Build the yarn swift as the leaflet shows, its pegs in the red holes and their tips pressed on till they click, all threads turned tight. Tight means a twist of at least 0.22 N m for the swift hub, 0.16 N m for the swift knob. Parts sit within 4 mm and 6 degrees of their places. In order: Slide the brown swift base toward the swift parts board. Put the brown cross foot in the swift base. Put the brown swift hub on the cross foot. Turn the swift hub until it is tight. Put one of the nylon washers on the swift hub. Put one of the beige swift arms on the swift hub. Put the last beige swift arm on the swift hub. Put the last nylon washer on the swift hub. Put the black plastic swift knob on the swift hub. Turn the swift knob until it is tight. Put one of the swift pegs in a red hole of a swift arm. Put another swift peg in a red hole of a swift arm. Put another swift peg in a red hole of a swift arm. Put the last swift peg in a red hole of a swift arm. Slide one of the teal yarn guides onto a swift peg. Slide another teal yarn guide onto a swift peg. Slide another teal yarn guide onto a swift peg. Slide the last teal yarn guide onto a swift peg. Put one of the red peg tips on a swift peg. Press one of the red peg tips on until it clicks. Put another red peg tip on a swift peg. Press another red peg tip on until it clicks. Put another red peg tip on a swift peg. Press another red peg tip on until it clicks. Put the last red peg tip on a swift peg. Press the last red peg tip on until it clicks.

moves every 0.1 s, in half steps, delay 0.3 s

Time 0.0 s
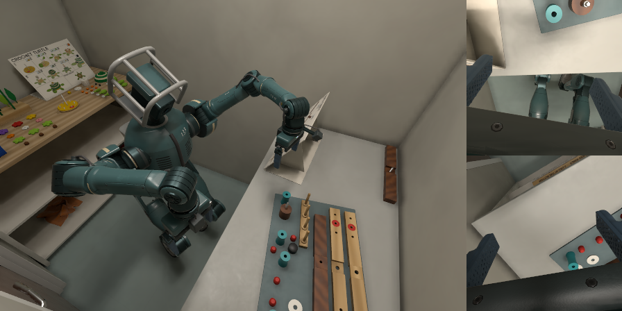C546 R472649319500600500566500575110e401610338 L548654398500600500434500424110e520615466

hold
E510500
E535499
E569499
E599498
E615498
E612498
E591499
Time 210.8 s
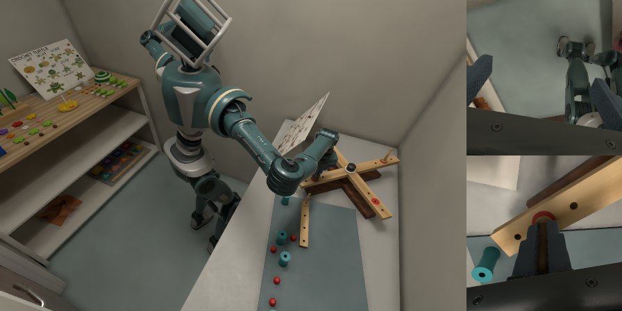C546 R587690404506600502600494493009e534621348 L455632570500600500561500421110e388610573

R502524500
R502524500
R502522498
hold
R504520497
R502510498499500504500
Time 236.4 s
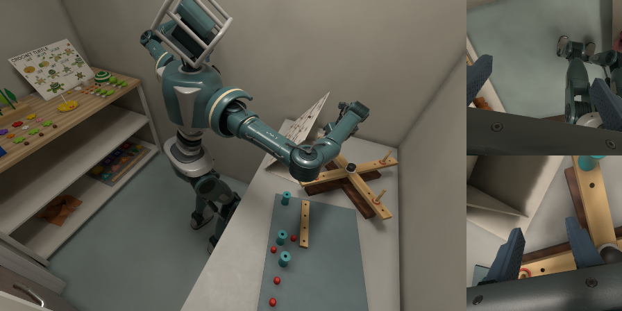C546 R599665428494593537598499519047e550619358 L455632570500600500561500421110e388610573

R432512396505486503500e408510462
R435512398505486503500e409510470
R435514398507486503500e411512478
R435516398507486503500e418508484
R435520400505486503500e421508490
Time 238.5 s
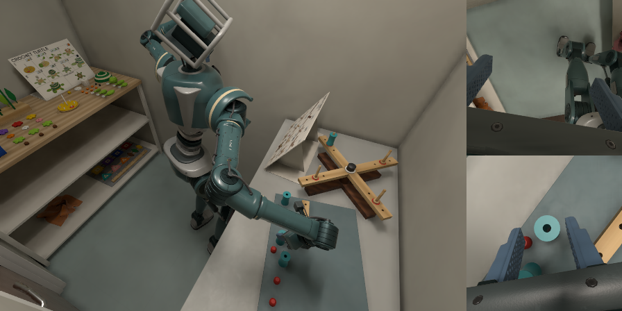C546 R544692342471585544583500555047e493620339 L455632570500600500561500421110e388610573

R492522512500482500500
R494522509500484500500
R497530507
R500538502500498500500
R500536500
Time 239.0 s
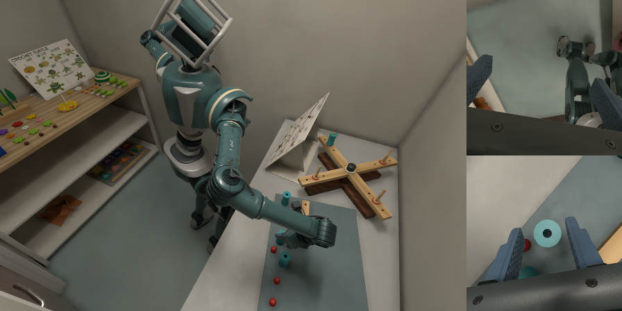C546 R542696344467585541578500563047e494620339 L455632570500600500561500421110e388610573

R500530500
R500518500
hold
hold
R500500500500500500477
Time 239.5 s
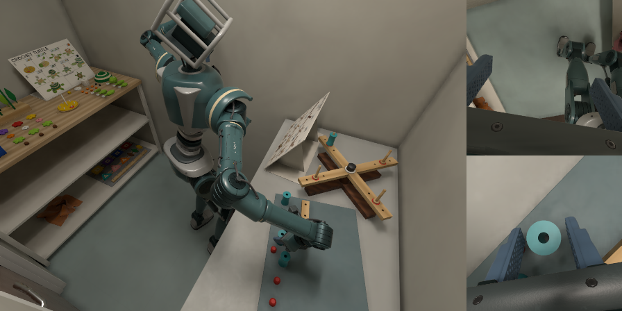C546 R542705344465585540576500566047e497623339 L455632570500600500561500421110e388610573

hold
hold
hold
hold
hold
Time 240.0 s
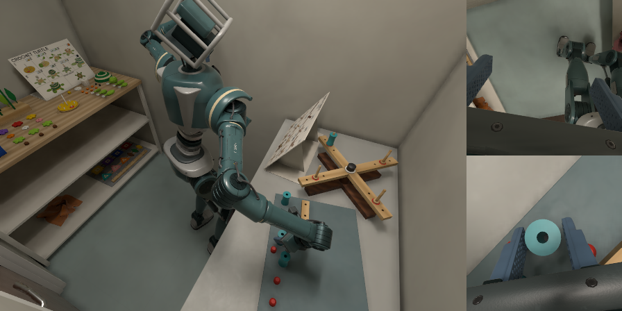C546 R542705344465585540576500565036e497624339 L455632570500600500561500421110e388610573

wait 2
R500476500e490498500
R500454500
R510448508500506500500
R526454520500514500500
R551456535500524502500
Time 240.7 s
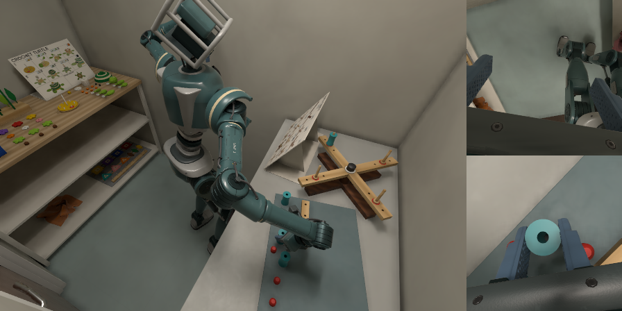C546 R542700344465585540576500565032e495622339 L455632570500600500561500421110e388611573

R570456550500534502500
R582458558500540500500e524500498
R586460560500542500500e526504499
R588460561500544500500e531504501
R588464559500544500500e533500500
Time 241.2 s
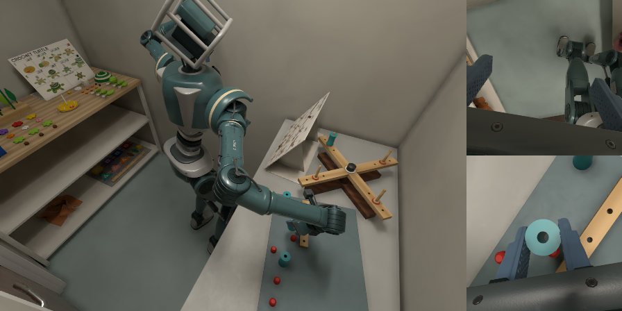C546 R555689353474585546588501548032e498619339 L455632570500600500561500421110e388611573

R588466561502544500500e535500502
R588466561502544500500e537500501
R588466559500546500500e542498505
R588470557500546502500
R590470557500544500500
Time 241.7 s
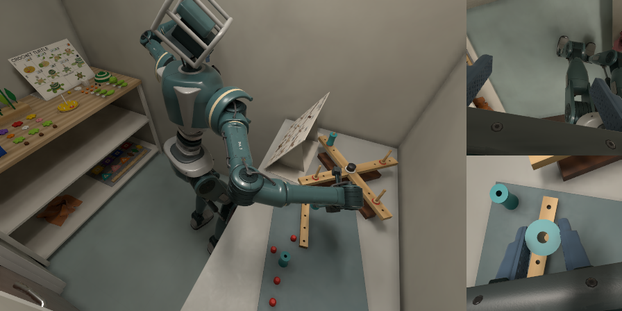C546 R581679372497585553600500505032e509620340 L455632570500600500561500421110e388610573

R590472557500544500500
R590472559500546500500
R590472557498546500500e560500520
R590472557498546500500
R590474557500546500500
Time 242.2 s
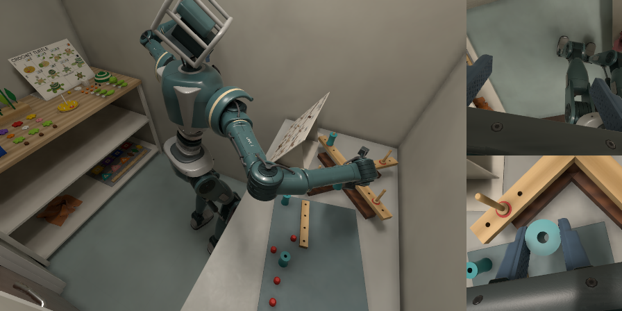C546 R603671386517585550595500468032e520618342 L455632570500600500561500421110e388610573

R589476555500546500500
R589476555500546500500
R589478555500546500500
R589480555500546498500
R589482555498546498500
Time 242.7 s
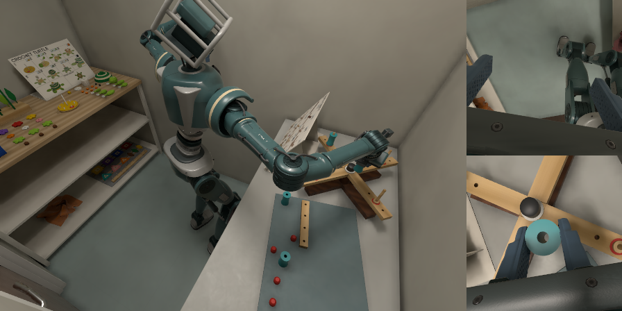C546 R630664403537585537570501429032e541618352 L455632570500600500561500421110e388610573

R589484553498546500500
R587490551500544500500
R578496547500540500500e562500586
R559506534500532498500e543496567
R536512522498522498500
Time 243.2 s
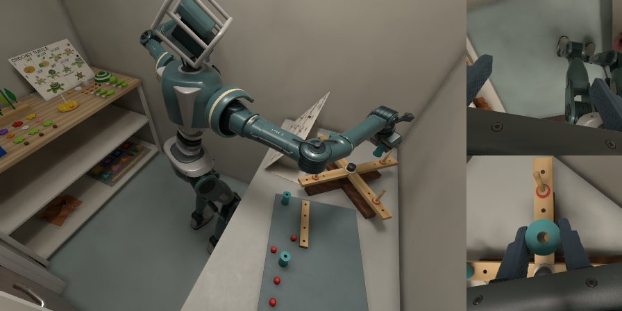C546 R652660417548585521539500408032e558621367 L455632570500600500561500421110e388610573

R518512507
hold
R500502498500500500500
hold
R502500500
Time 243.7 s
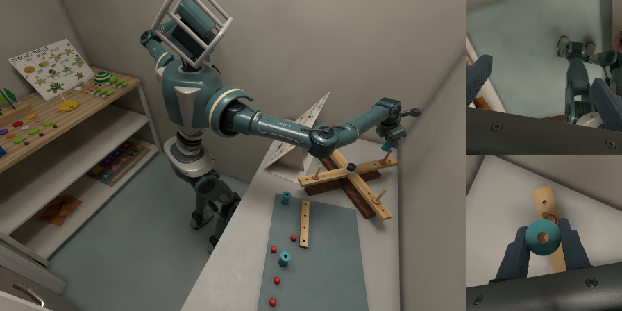C546 R663662424552585510519500402032e569621383 L455632570500600500561500421110e388610573

R519502503
R534502508
R539506511
R532510508
R519510505
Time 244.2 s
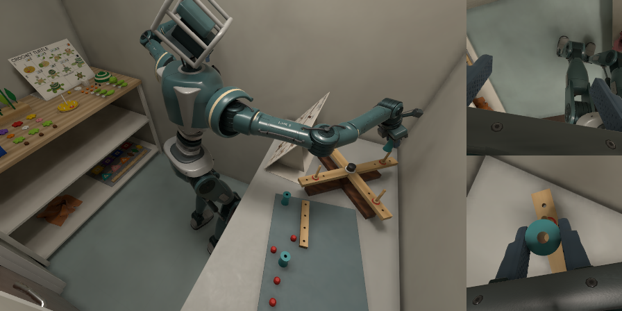C546 R666662424552585510519500402032e570621385 L455632570500600500561500421110e388610573

R506508501
R500508500
R500510498
R500512500
R500512500
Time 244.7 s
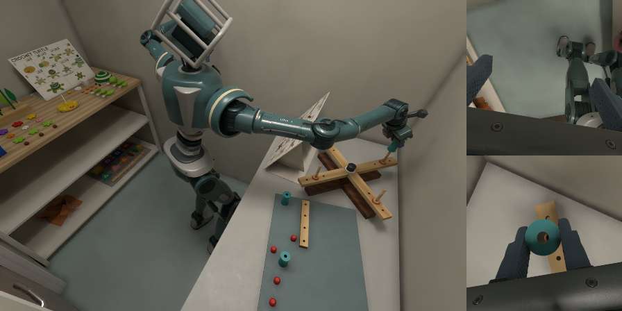C546 R672664426552585510519500402032e573622394 L455632570500600500561500421110e388610573

R500512502
R500512500
R500508500
hold
hold
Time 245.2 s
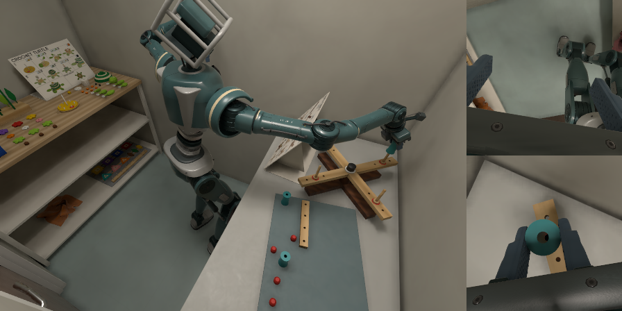C546 R672668426552585510519500402032e573623393 L455632570500600500561500421110e388610573

R498522500
R498544500
R500554500
R500552500
R498540500
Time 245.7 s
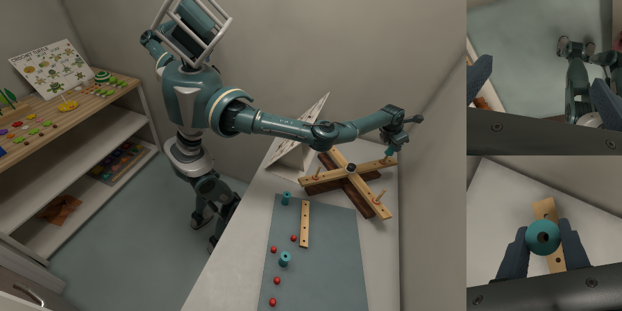C546 R671672426552585510519500402032e573624393 L455632570500600500561500421110e388610573

R498528498500500500515
R500514500
R500504500
hold
hold
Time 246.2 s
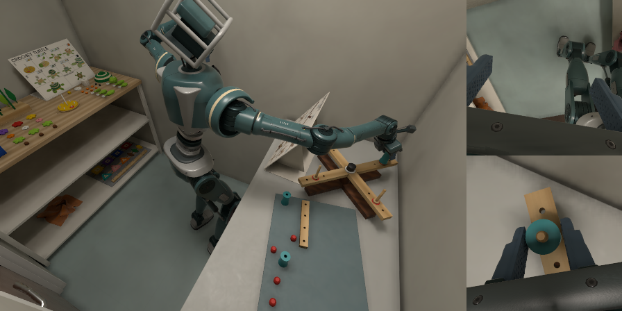C546 R671682426552585510519500402042e573628394 L455632570500600500561500421110e388610573

hold
R500474500
R500446500
R498436498
R493444495500498500500
R478460482500488502500
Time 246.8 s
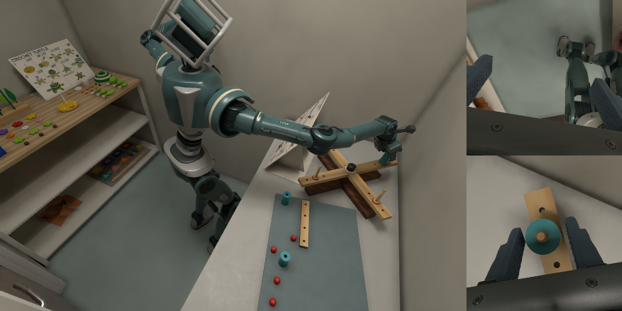C546 R671681426552585510519500402047e573628393 L455632570500600500561500421110e388610573

R459476467498476502500
R440492450499464504500
R424500441499456506500
R415504436499452506500
R411510437497450505500
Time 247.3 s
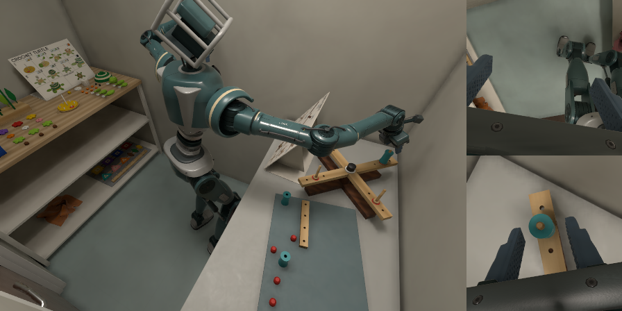C546 R666668422550585514528499404047e570623385 L455632570500600500561500421110e388610573

R412512441497450505500
R408516443497450507500
R407518448497450507500
R404518450495450505500
R400520455494450503500e439482456
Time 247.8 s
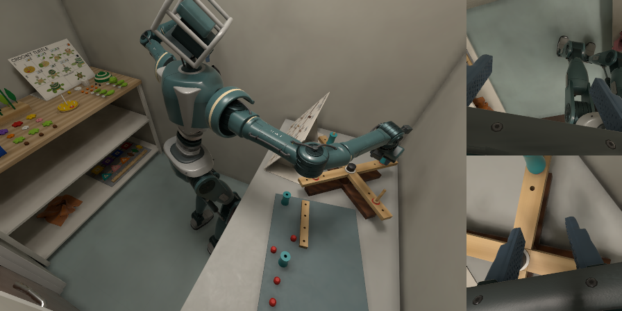C546 R644669406537588531566499425047e554621362 L455632570500600500561500421110e388610573

R399522459494450503500e440488462
R396522466494450503500
R395524470494450503500
R394526475494450503500
R395524480494450503500
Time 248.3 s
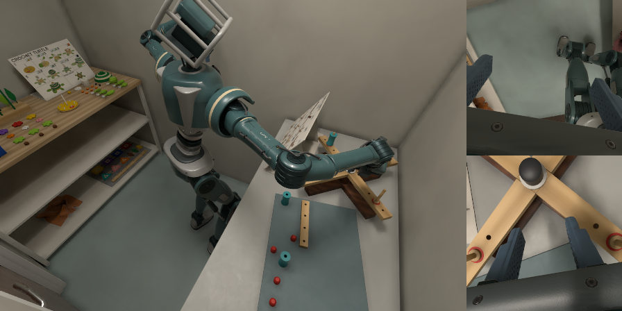C546 R618673393517591539592499462047e537616349 L455632570500600500561500421110e388610573

R394526485494452501500e444492482
R392528487494452499500
R393530491494452499500
R395532495494454499500
R400538496496456499500
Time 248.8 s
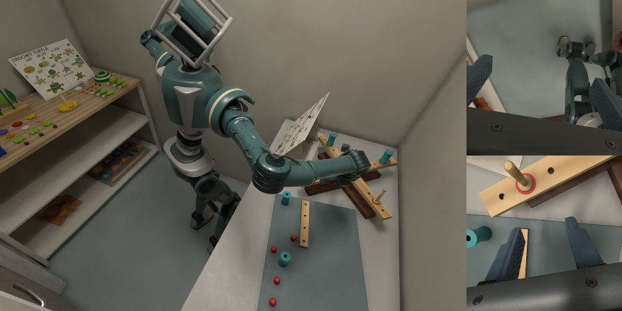C546 R589680387498593537600500507047e521612343 L455632570500600500561500421110e388610573

R408540496496460501500
R433538498498470500500e473498497
R459534499498482500500
R482520499498492500500
hold
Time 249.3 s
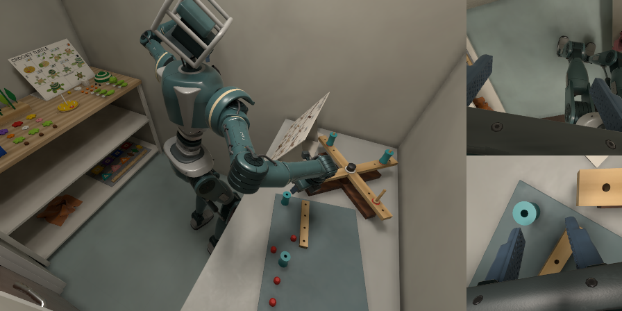C546 R562689385485595528588500548047e507608341 L455632570500600500561500421110e388610573

R500500500500500500500
hold
R500502500
R497510507500492500500
R494518511500484500500
R494520513500484500500
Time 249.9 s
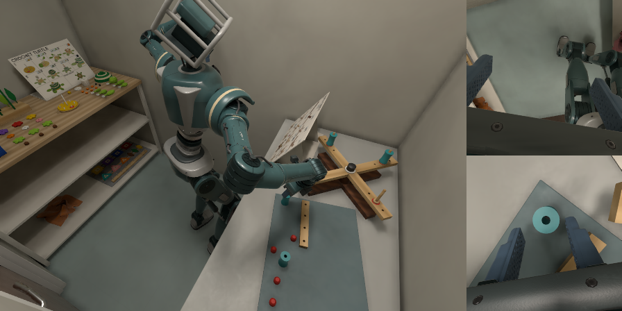C546 R556694385483595526583500555047e506608340 L455632570500600500561500421110e388610573

R494520511500486500500
R495528507500490500500
R498536502
R502536500
R502530500
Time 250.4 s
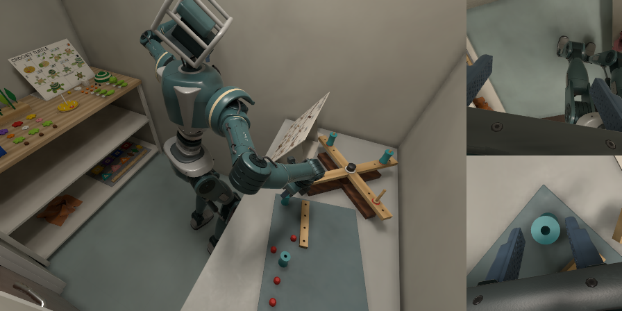C546 R555698387480595524577500564047e510609341 L455632570500600500561500421110e388610573

R500518500
hold
hold
R500498500500500500477
hold
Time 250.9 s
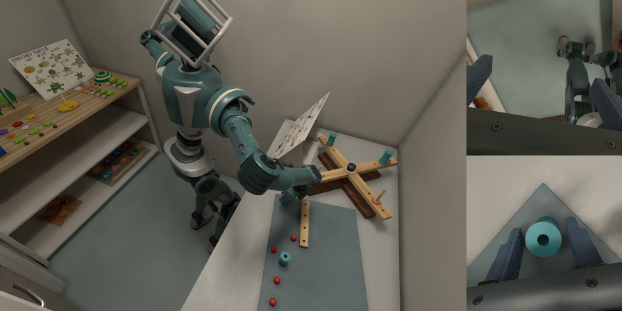C546 R554706388479595523575500566047e515610341 L455632570500600500561500421110e388610573

hold
hold
hold
hold
hold
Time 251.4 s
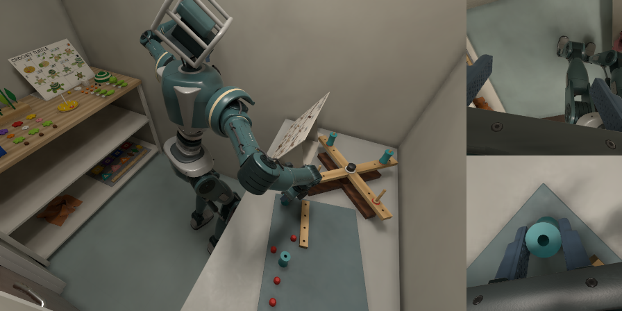C546 R554706388479595523575500566033e515610341 L455632570500600500561500421110e388610573

hold
R500476500e483500497
R500446500e462494493
R500416500
R506398501500502500500
R519390505500504500500
R537392512500508500500e498498500
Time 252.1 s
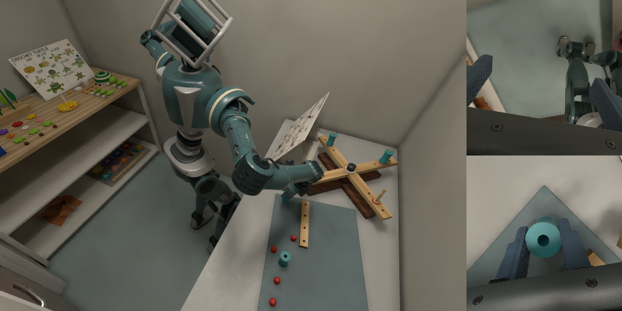C546 R554698388480595523575500566032e511610341 L455632570500600500561500421110e388610573

R556400516500512502500e531510503
R573410521500514502500
R586424525500518500500
R593440530500520500500
R592462528502520500500
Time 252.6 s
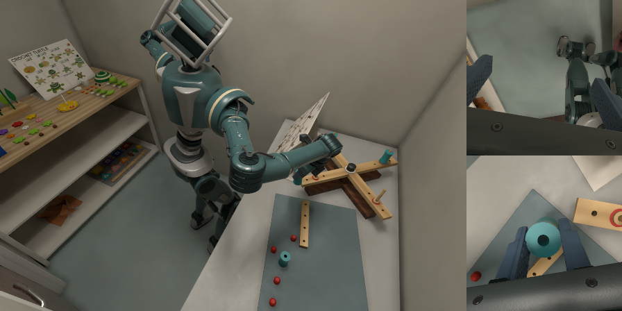C546 R566667391482595525581500559032e511608341 L455632570500600500561500421110e388610573

R584486525502518500500
R558510518500512500500
R532526510500506500500
R513522504500504498500
hold
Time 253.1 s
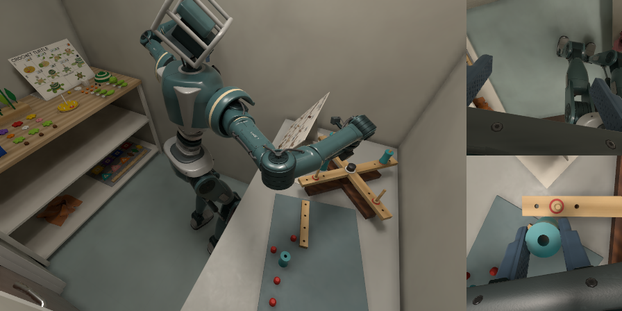C546 R588660398485595528589500545032e530611346 L455632570500600500561500421110e388610573

hold
hold
R495500515
R489500528500500502500
R487504531
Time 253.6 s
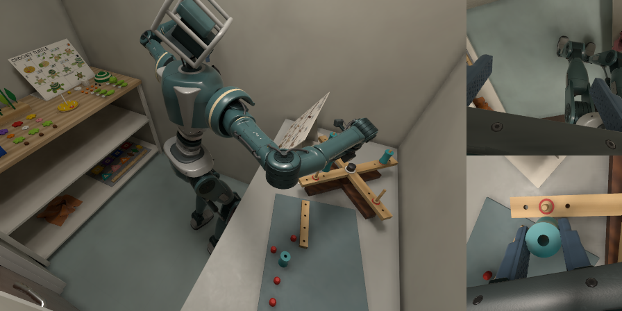C546 R590662398487595528590500544032e531611347 L455632570500600500561500421110e388610573

R488510525502500500500
R494510513502500500500
R498506502
R500508500
R500510500
